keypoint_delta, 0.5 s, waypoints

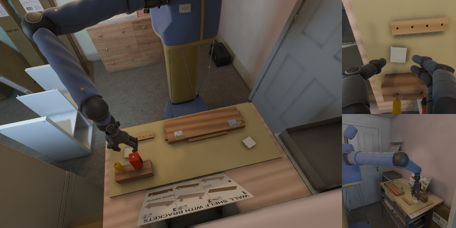R -310 816 344, 2 100 -3, 100 -2 6, 65, tips 0 -45 176, 15 43 178, -15 43 178. Camera 914, -6 82 57, 100 7 0

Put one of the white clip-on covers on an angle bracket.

R501529497492498509501500508t500500500i500500500m500500500
